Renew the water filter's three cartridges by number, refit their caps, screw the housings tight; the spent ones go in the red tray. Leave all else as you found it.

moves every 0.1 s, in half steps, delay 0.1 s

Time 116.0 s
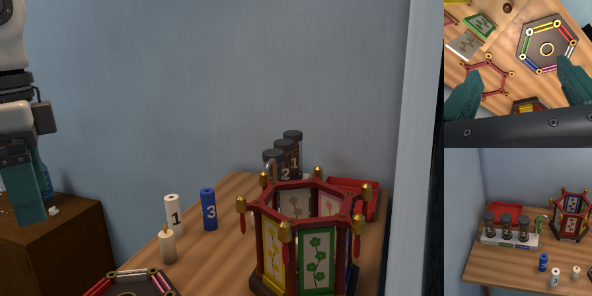C519 R436547344500600500456500590094e365506298

hold
R500494500
R500480500e500482500
R500464500e500464500
R500458500e500456500
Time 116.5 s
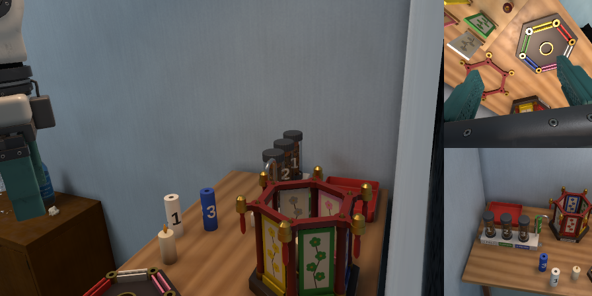C519 R436543344500600500456500590094e365502298

R500464500e498462501
R500478500e497474499
Re500492500
hold
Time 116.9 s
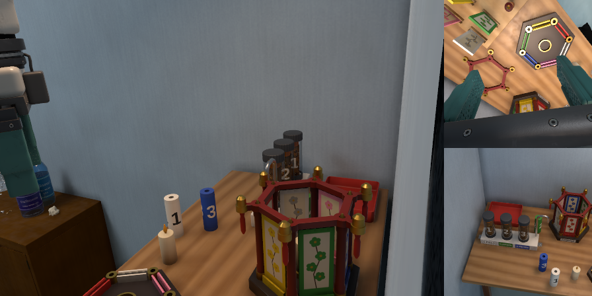C519 R436538344500600500456500590094e365496298

hold
hold
hold
R505500515500500500478e510482499
R511502534500502500500e527460499
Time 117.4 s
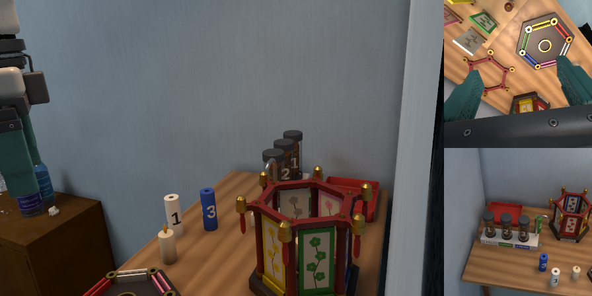C519 R436538346500600500456500590094e366495298

R522504560500504500500e552442506
R531508582500506500500e576460521
R538510597500506500500e590488536
R541510605502506499500e593508547
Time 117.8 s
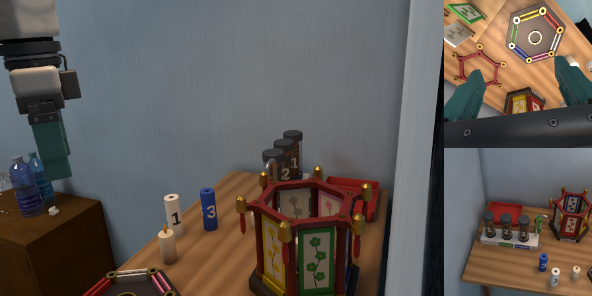C519 R442540362500600500459500591080e381488302

R539510605502506499500e591512554
R539510605500506500500e589510559
R541510605499508498500e587506566
R539510605499508498500e583506572
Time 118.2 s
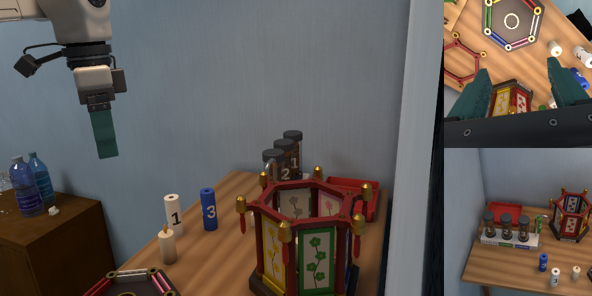C519 R451542384500600500464500593072e401489315

R538510603500506500500e578506577
R539510605502506499500e571508580
R541510605502506499500e566506586
R541510605500506500500
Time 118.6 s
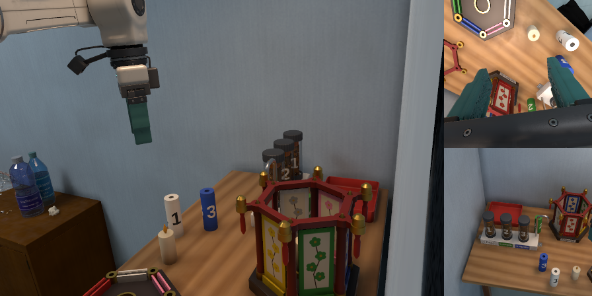C519 R460545406499600500468500595072e417490332

R541510605499506498500
R538508603501506497500
R538508603502506499500
R541510605502508499500e538496601
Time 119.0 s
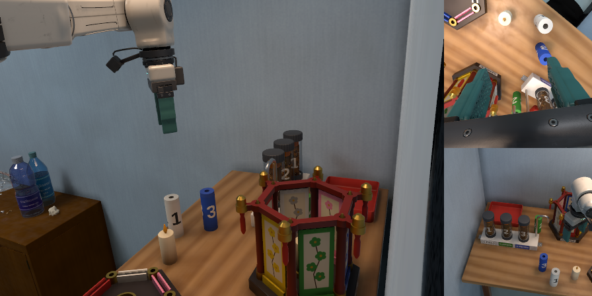C519 R468547429499600500473500596072e428492353

R541510605499508498500e531494606
R540508603499506498500e526492611
R538508601502506499500
R537508593502506499500
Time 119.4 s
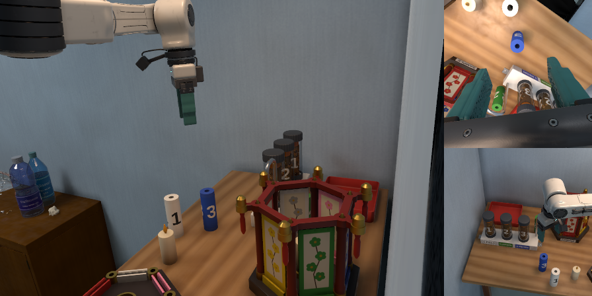C519 R477549451499600500478500598072e433490377

R527506569
R516504543499502498500
R510500518
R504498505
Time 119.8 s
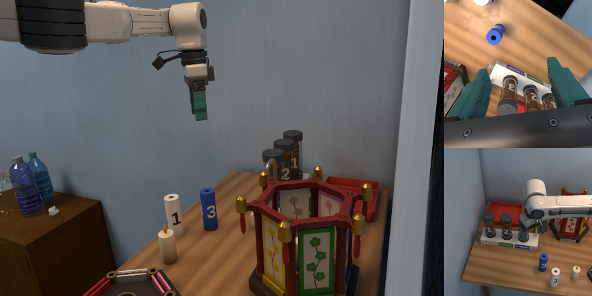C519 R481550462499600499480501598072e434490390

hold
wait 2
R498500501
hold
R497498503 B501500499
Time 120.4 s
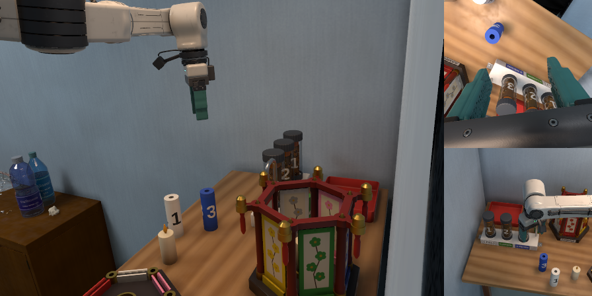C519 R481550462500600500480500598072e434490390

R493498504 B502501498
R491500505 B503501497
R489500504500498500500 B503501496
R489498504 B503501496
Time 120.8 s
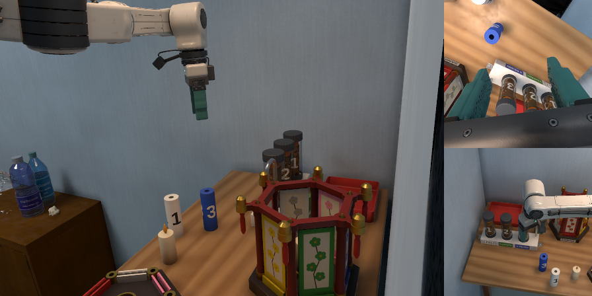C519 R481550462500600500481500598072e435491389

R487498506500498500500 B504502496
R484500509 B505502495
R482500510500498500500 B505502494
R482498508500496500500e499498496 B506502494
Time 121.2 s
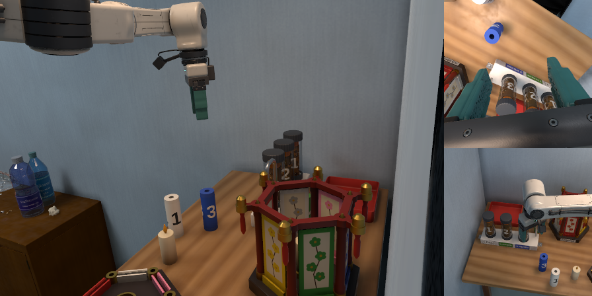C519 R481550462500600500481500598072e437491388

R478498509e501492497 B507502493
R477500512500496500500e499500498 B507503492
R475500513e500502500 B507503492
R473500513500496500500 B508503491
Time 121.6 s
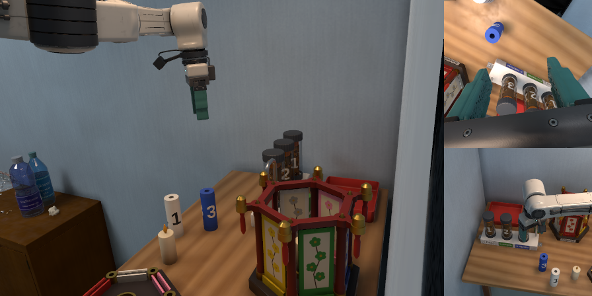C519 R481550462500600500480500598072e440491386

R473500513500496500500 B508503491
R471498514500496500500 B509503490
R466498518500496500500 B510503490
R468500517501496502500 B510504489
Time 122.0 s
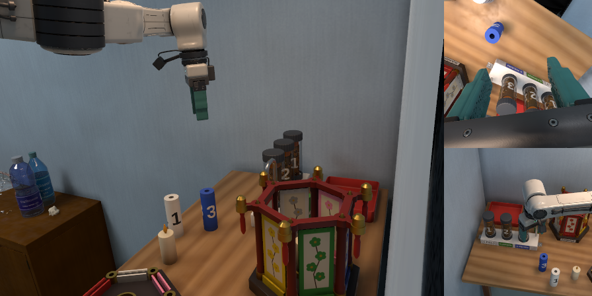C519 R481550461501600500480500598072e444491384

R464500518501494502500 B510504488
R462498519500494500500 B511504488
R462500519500496500500 B511504488
R461500521500496500500 B512504487
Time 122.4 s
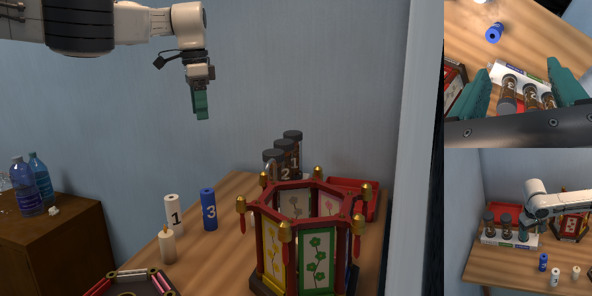C519 R482550461500600500480500598072e449493382

R458500520500494500500 B512504487
R459500522500494500500e500498506 B512505487
R457500523500494500500e501498508 B513505486
R455498523500494500500e501500508 B513505485
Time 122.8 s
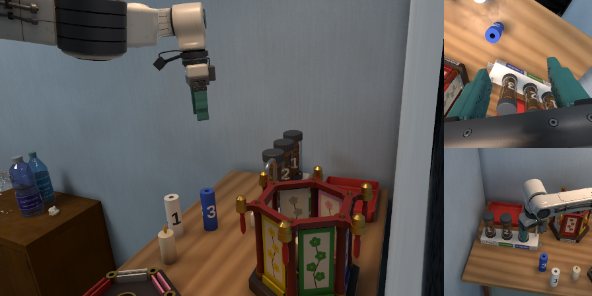C519 R481550462500600500481500598072e454493380

R454500521501494502500e501502508 B514505485
R453498524501494502500 B514505485
R453500524500492500500 B514505485
R451500524500492500500 B514505484
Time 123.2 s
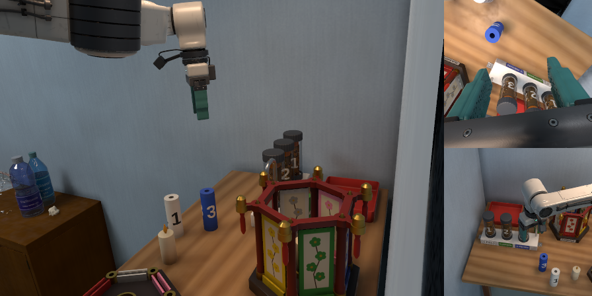C519 R482550461500600500481500598072e460494378

R451498524500494500500 B515505484
R451500524500494500500 B515505484
R449500525500494500500 B515505483
R447498526500492500500 B515506483
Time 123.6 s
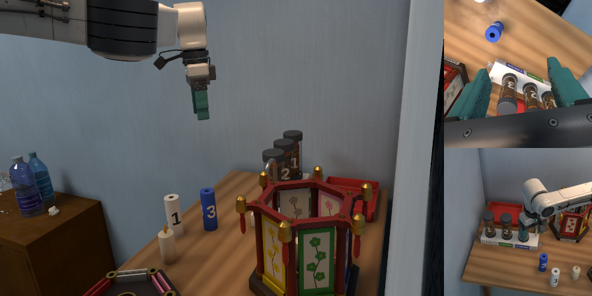C519 R482550461500600500481500598072e467495376

R448500528500492500500 B515506483
R448500528500492500500e502500520 B516505483
R447500526501494502500e503498522 B516505483
R447498526501494502500 B516506482
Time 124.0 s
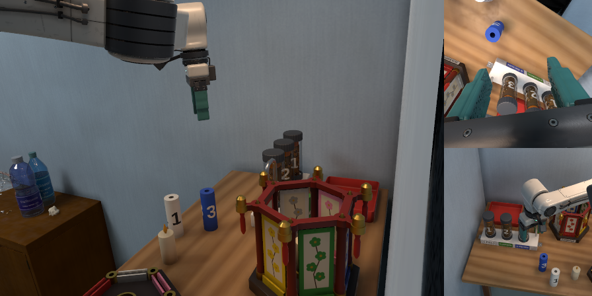C519 R482550461501600500480500598072e474496375

R446498528500492500500 B516506482
R446500528500492500500 B516506483
R446500526500492500500 B516506483
R446500526500492500500 B516506482
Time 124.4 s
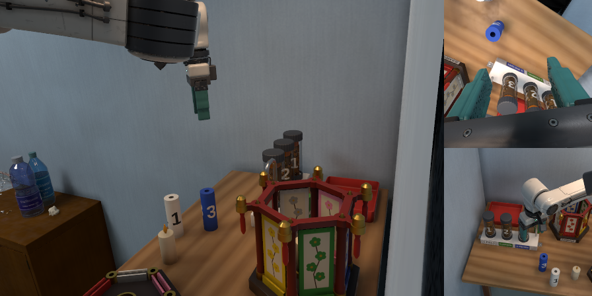C519 R482550461500600500481500598072e481497375

R447500526500494500500 B516506482
R446500528500494500500e504498530 B516505483
R446498528500492500500 B516505483
R447498526501492502500 B516506482
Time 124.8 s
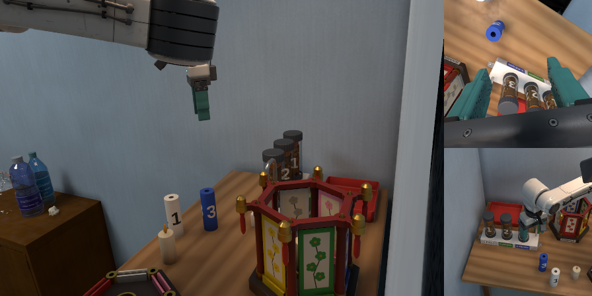C519 R482550461501600500481500598072e488497375

R447500526501492502500 B516506482
R448500528500492500500 B515506483
R448500528500494500500 B515505483
R447498526500494500500 B515505483
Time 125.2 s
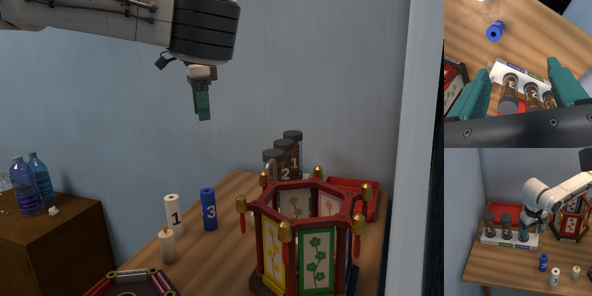C519 R483550461500600500481500598072e495499375

R449498525500494500500e503498535 B515506484
R450500527500492500500 B515506484
R452500526500492500500 B515505484
R452500522500494500500 B515505484
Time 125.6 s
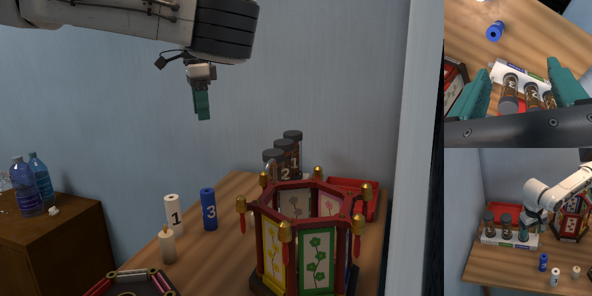C519 R483550461500600500481500598072e502499377

R451498524500494500500 B514505484
R454500526500494500500 B514505485
R455498523500494500500 B514505485
R457500523501494502500 B513505485
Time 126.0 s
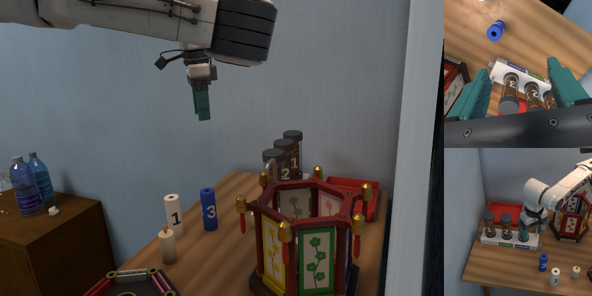C519 R483550460501600500481500598072e508500378

R454498521501494502500e499498536 B513505486
R456498521500494500500 B513505487
R461500521500494500500 B512504487
R461500521500494500500 B512504487
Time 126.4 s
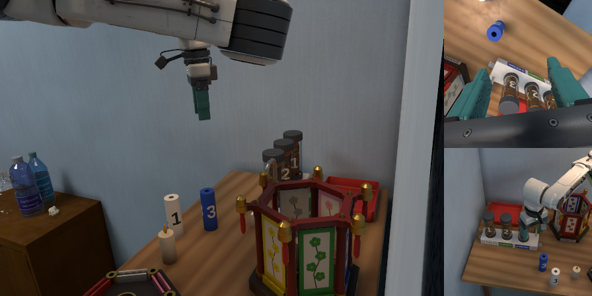C519 R483550460500600500481500598072e513501380

R460498519500494500500 B511504487
R464500518500496500500 B511504488
R464500518500496500500 B511504488
R468500517500496500500 B510504489
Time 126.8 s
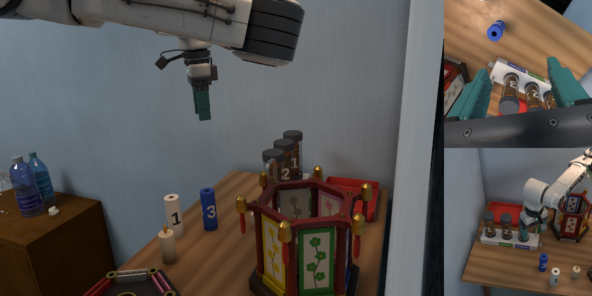C519 R483550460500600500481500598072e517502382

R468500517500496500500 B509503490
R467498515500494500500 B509503490
R471498514e498496526 B509503490
R473500515500496500500e498496526 B508503491
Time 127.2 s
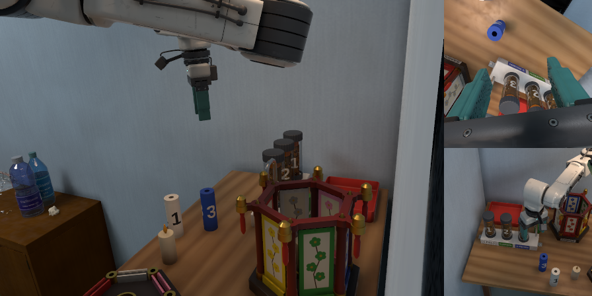C519 R483550460500600500481500598072e521502383

R475500513e497498524 B508503492
R477500512500496500500 B507503492
R478500511 B506503493
R478500511501498502500 B506502493
